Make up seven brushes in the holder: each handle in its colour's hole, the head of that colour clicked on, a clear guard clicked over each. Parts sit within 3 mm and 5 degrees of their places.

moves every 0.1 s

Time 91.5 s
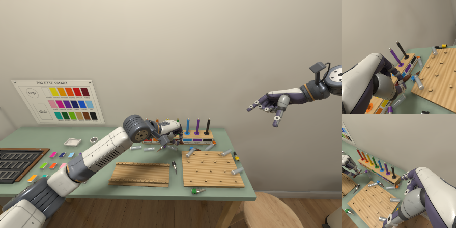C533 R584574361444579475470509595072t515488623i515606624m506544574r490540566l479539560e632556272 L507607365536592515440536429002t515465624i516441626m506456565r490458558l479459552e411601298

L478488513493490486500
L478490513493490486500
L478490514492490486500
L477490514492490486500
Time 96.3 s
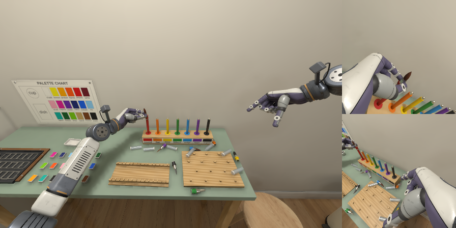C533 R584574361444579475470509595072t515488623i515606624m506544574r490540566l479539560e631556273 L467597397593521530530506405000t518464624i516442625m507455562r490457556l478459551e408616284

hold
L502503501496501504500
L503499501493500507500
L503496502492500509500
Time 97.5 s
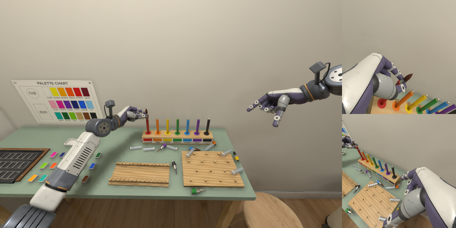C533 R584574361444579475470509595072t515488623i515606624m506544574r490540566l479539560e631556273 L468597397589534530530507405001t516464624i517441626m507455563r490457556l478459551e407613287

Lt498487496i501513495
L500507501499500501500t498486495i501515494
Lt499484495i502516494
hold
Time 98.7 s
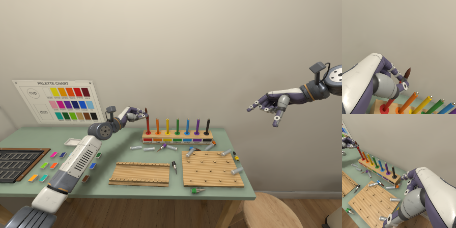C533 R584573361444579475470508595072t515488623i515606624m506544574r490540566l479539560e631556273 L467598400588533534530518406000t524464624i516443625m507455563r490457556l478459551e407614287

L501514504497500501500
L501512501495500500500
L501511498494500500500
L501509497494500500500
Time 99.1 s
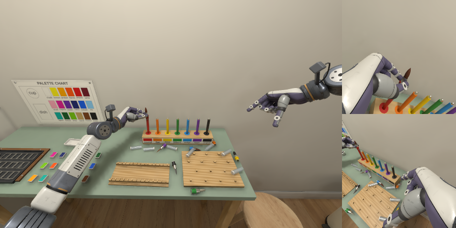C533 R584574361444579475470509595072t515488623i515606624m506544574r490540566l479539560e631556273 L467598399588534533530514405000t523463624i516442625m507455563r490457556l478459551e407613286

L501508497495500501500
hold
L501509500498500501500t496486495
hold
hold
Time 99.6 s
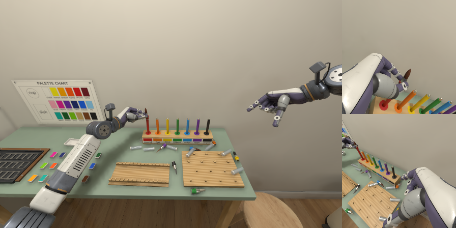C533 R584574361444579475470509595072t515488623i515606624m506544574r490540566l479539560e631556273 L467598398588534532530512405000t522463624i516442625m507455563r490457556l478459551e407614286

L502512499500500501500
L503515496501500502500
L505516496502500502500
L505518496502501502500
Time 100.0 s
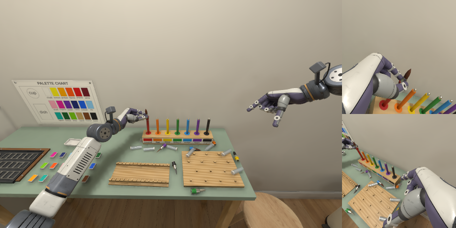C533 R584574361444579475470509595072t515488623i515606624m506544574r490540566l479539560e632556273 L468599397588533534530517406000t522462624i516441626m507455563r490457556l478459551e407615284

L505517497500501502500
L505516498
L506516498
hold
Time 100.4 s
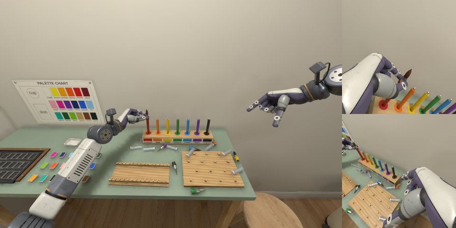C533 R584574361444579475470509595072t515488623i515606624m506544574r490540566l479539560e632556273 L468599396588533535530519407000t521461624i516440626m507455563r490457556l478459551e407616283

L503515501495501501500
L500513504493501500500
L499511505493501500500t496487495i502519493m500500499
L498510506494500500500
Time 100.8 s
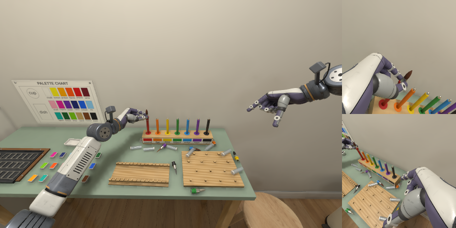C533 R584574361444579475470509595072t515488623i515606624m506544574r490540566l479539560e631556273 L468598397588534533530514406000t520463624i516441626m507455563r490457556l478459551e407615285

L498510504495500500500
hold
hold
hold
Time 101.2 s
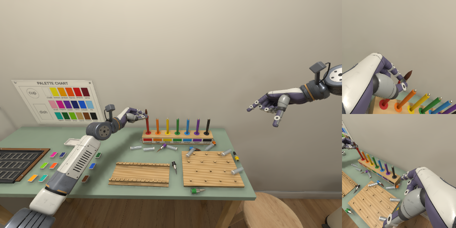C533 R584574361444579475470509595072t515488623i515606624m506544574r490540566l479539560e631556273 L467598397588534532530512405000t520463624i516441625m507455562r490457556l478459551e407614285

L500506502494500500500
L500503502491500499500t498489496i502513496
L500502502493500499500t500496499i501504499
Lt501501500i500499500
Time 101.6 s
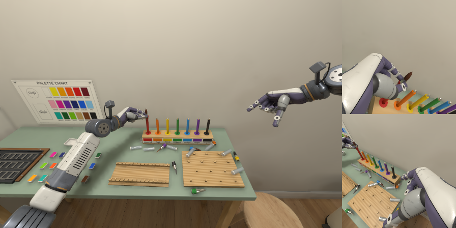C533 R584574361444579475470509595072t515488623i515606624m506544574r490540566l479539560e631556272 L467598397589535530530505405001t519464624i516441626m507455562r490457556l478459551e407613286

Lt501503500i499497500
Lt501504500i499495500
Lt498508500i499491500m500501505r500500503l500500503
L500502501499500500500t496509500m500501504r500501504l500501503
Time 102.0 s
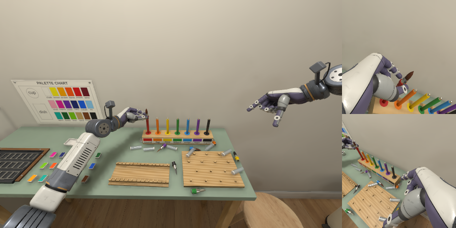C533 R584574361444579475470509595072t515488623i515606624m506544574r490540566l479539560e632556272 L467599397589535530530504405011t519471624i515434626m507456565r490457558l478459552e407613286

Lt496505500i500497500m500501507r500502507l501502506
Lm500500504l500501504
Lt499499500i500501500r500500503l500500503
R499501500 L499499499i500502500m500500502r500500502l500500502
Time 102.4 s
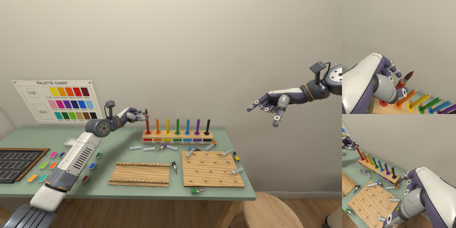C533 R584574361444579475470509595072t515488623i515606624m506544574r490540566l479539560e632556272 L467599397589536529530504405014t515474624i515432626m507456570r490459564l478460557e407613286

R493503501502499497500 L494496498500503502500r500500502
R484506503504498494500t500505501i500495501 L486493495499506505500m499500502
R473509505507496491500t500512502i500489502 L477488490498509508500m499500502r500501501l500500501
R464513506508495488500t500513501i500487501 L471484485498512511500m500500502
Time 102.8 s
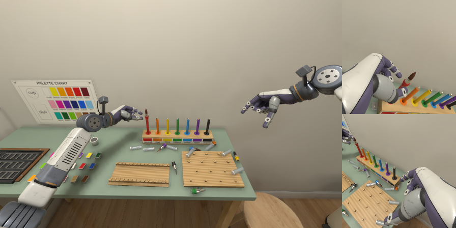C533 R578576362450584478468506594063t515493624i515599625m506544574r490540566l479539560e631556274 L462596395588542522523504403013t515473624i515433626m506457572r490459565l478460559e401608286

R457517507509494486500t500512500i500487500 L467479478498515512500m500500502
R452519508510494485500t500510500i500489500 L465476473497515513500m500500502l501501501
R449521508510494486500t500512500i500488500e485496522 L466474469497515513500
R448521508510494486500t500513500i500488500e482495525 L468474467497515513500
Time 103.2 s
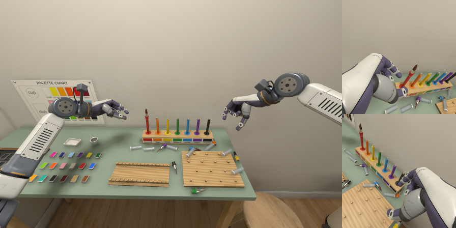C533 R557585366473595487459500591037t515511625i515581626m506544574r490540566l479539560e626555281 L447586382581559501499502400013t515473624i515434626m506457574r490460566l479461560e390597285

R449521508510494486500t500510500i500488500e479497527 L470474465497515513500
R449522508510495486500t500509500i500488500e476498528 L472475465497515513500
R449524508510495486500t500508500i500495500e473498529 L476477468497515513500
R450523509510494486500t500509500i500495500e468497530 L481481474497514512500
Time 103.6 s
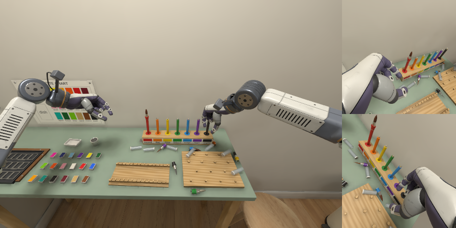C533 R537596370493600500452497588019t515522625i516569626m506544574r490540566l479539560e616555293 L435577367567573483479496402013t515473624i515434626m506457574r490460566l479461560e382588284

R450523509510494486500t500504499i500493499l500500499 L486486481498512511500e496481506
R451525508510494486500t502518494i503477493m500500498r500500498l500500498 L491492487498510509500
R451523508511494486500t500507498i500493498m500500499r500500499l500500499 L495493494499506505500
R452527507510494486500t501517495i502488495m500500498r500501498l501500498
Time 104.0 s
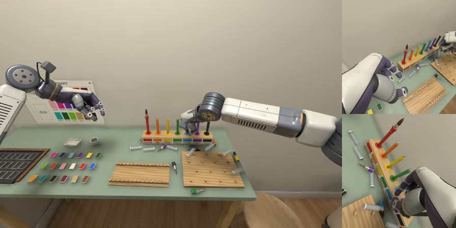C533 R517605374513598515443495582000t516535622i517555622m506544573r490540565l478539558e600554305 L431574362556579474468492406013t515473624i515434626m506457574r490460566l479461560e381581286

R451526508510494486500t499492503i498513504m500500502r500500501l500500501
R451528509510495486500t499491503
R453530508510495486500 L500501500
R455530507510494486500
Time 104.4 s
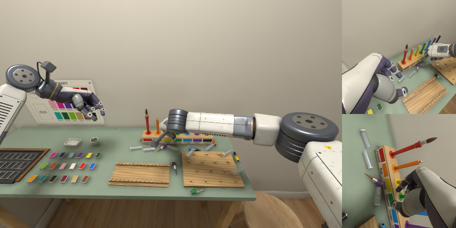C533 R498617378531591529436497577011t515529624i516566625m506544575r490540566l478539559e578558314 L432574362556579474468491406013t515473624i515434626m506457574r490460566l479461560e381581286

R462530506511494486500e450512509
R471527505510494486500e458510505
R481524503509495487500e468509502
R490518502507496490500
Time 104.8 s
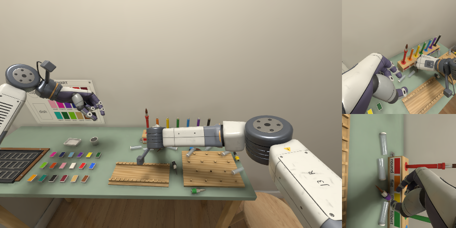C533 R488626380544578544430500571012t515528624i516566626m506544575r490540566l478539559e560562317 L432573362556578474468491406013t515473624i515434626m506457574r490460566l479461560e381581286

R496509501505497495500
R500504500502499498500
hold
L500500500
hold
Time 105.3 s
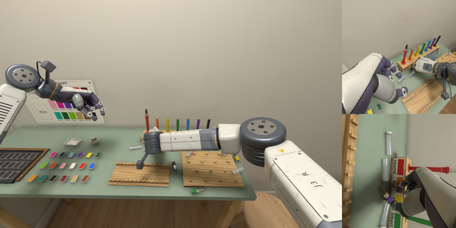C533 R487628380546576546429500570012t515528624i516566626m506544575r490540566l478539559e557564317 L432573362556578474468491406013t515473624i515434626m506457574r490460566l479461560e381581286

R500503500
R501508500
R501513500
R501515501500501500500
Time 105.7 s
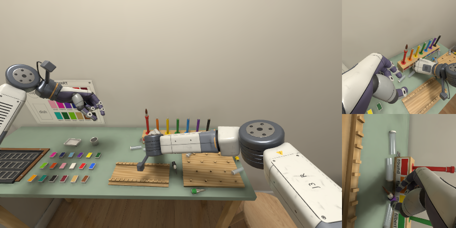C533 R487632380546576546429500570012t515528624i516566626m506544575r490540566l478539559e557566317 L432573362556578474468491406013t515473624i515434626m506457574r490460566l479461560e381581286

R501513501
R501511501500501500500
R501508501t500505500i500495500
R501505500
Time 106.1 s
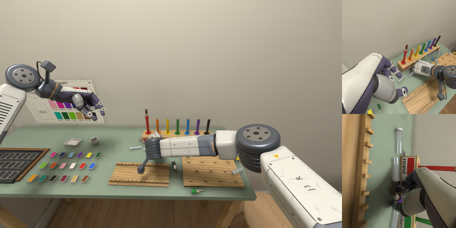C533 R488635381546576546430500571011t515529624i515565626m506544575r490540566l478539559e556569316 L432573362556578474468491406013t515473624i515434626m506457574r490460566l479461560e381581286

Rt500505500i500494500
Rt500504500i501493500
Rt500504500i501493499
Rt500504500i501491499
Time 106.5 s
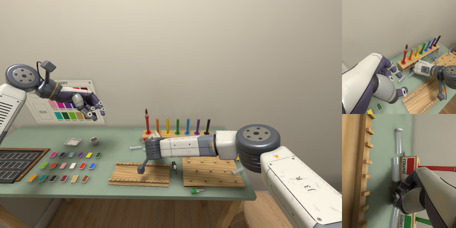C533 R488635381546576546430500571003t515534625i515561626m506544575r490540566l478539559e556569316 L432573362556578474468492406013t515473624i515434626m506457574r490460566l479461560e381581286

Rt500501500i501494499
Rt501506498i502490497m500500499r500500499l501500499
R501498500499501501500t501512496i502485495m500500497r500500497l501500497
R502491500499502503500t502516494i503483493
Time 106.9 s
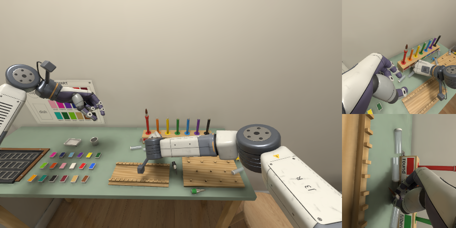C533 R488635381546576545430499572001t515535624i516558626m506544573r490540564l479539557e557569316 L432573362556578474468491406013t515473624i515434626m506457574r490460566l479461560e381581286

R503482501499504507500t501513496i502486495m500500497r500500497l501500497e509491501
R504476501498506512500t501508497i502491497m500500497r500500497e514490501
R504474501498508515500t500507498i501493498m500500497r500500497l500500498e518490500
R506475501498509517500t501507498m500500497r500500497l500500498
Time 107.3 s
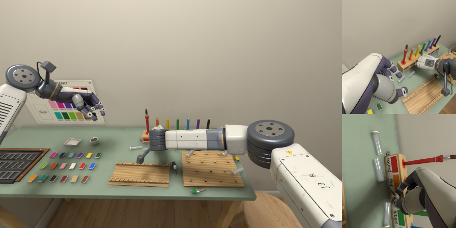C533 R489626381536585540438490578002t515534624i516558626m506544569r491540560l479539555e562565317 L432573362556578474468492406013t515473624i515434626m506457574r490460566l479461560e381581286

R508476502498509517500t501508498m500500497r500501498l500501498
R510476502498509517500m500500497
R511477502498509517500
R512477502498508517500m500500498r499501499l500501499
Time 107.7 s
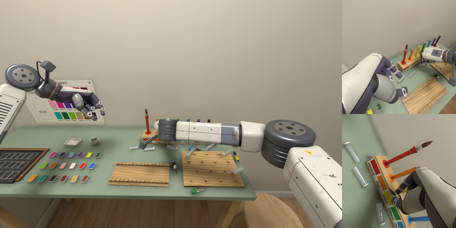C533 R492616381518592534453478585002t515534624i516558626m506544566r491541559l479540553e572564315 L432573362556578474468492406013t515473624i515434626m506457574r490460566l479461560e381581286

R513478502498508517500
R515479502498509517500e524499494
R516481502497509517500e524499493
R517481502498509517500
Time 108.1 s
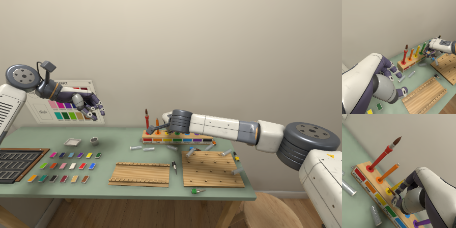C533 R498608382499596529470472591002t515534624i516558626m506544565r490541558l479541552e582564313 L432574362556578474468492406013t515473624i515434626m506457574r490460566l479461560e381581286

R518483502498508517500
R519484503498508517500
R520484504498509518500
R521485503498509517500
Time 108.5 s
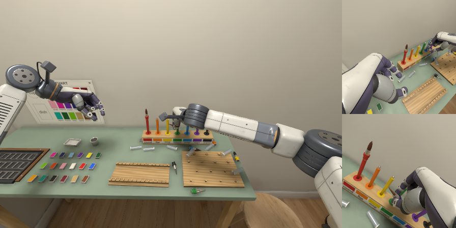C533 R505601383479593528490469594002t515534624i516558626m506544565r490541558l479541552e591567309 L432574362556578474468492406013t515473624i515434626m506457574r490460566l479461560e381581286

R522487503498509517500
R522488504498509517500e521504488
R522489504498509517500
R523489505498508517500
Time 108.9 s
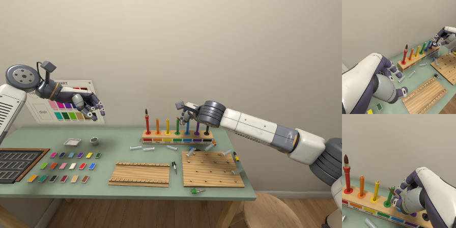C533 R514595385460587530509472595002t515534624i516558626m506544565r490541558l479541552e600569304 L432574362556578474468492406013t515473624i515434626m506457574r490460566l479461560e381581286

R523492504498508517500
R524493505498509517500
R524494506498509517500
R524494507498509517500
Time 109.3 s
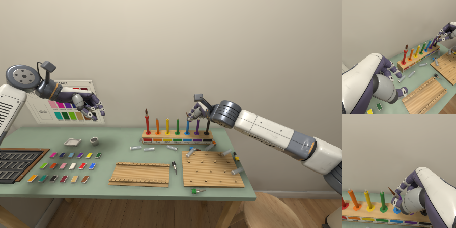C533 R523592387444576533527479594002t515534624i516558626m506544565r490541558l479541552e608574298 L432574362556578474468492406013t515473624i515434626m506457574r490460566l479461560e381581286

R524496507498509517500
R524498508498509517500e513507487
R523501510498509517500
R522503512498509518500
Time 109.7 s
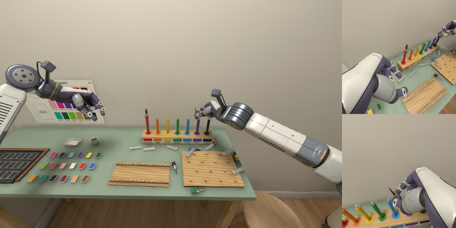C533 R532591391432562539543490590002t515534624i516558626m506544565r490541558l479541552e613577293 L432573362556578474468492406013t515473624i515434626m506457574r490460566l479461560e381581286

R517505513498508516500
R512506514499507513500
R506505511499504509500
R502504505
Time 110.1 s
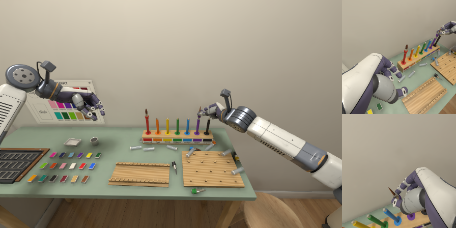C533 R536593396425550544551500586002t515534624i516558626m506544565r490541558l479541552e613582291 L432573362556578474468491406013t515473624i515434626m506457574r490460566l479461560e381581286

R500500501500501501500
hold
R499500500
hold
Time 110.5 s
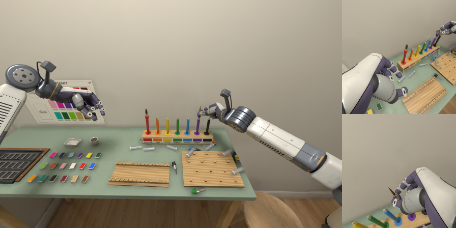C533 R536592396426550544551500586002t515534624i516558626m506544565r490541558l479541552e612582291 L432573362556578474468492406013t515473624i515434626m506457574r490460566l479461560e381581286

R499502500499500498500
R499503500497500497500
R498503501
R499504501499500499500
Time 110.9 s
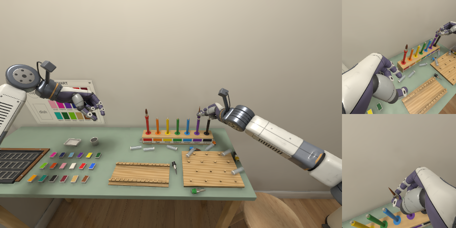C533 R535594396427553543551501586002t515534624i516558626m506544565r490541558l479541552e612582292 L432573362556578474468491406013t515473624i515434626m506457574r490460566l479461560e381581286

R500506500502500498500
R500506499503500497500
R500505499502500498500t500509497r500501499
Rt500510497i502491497m500500499
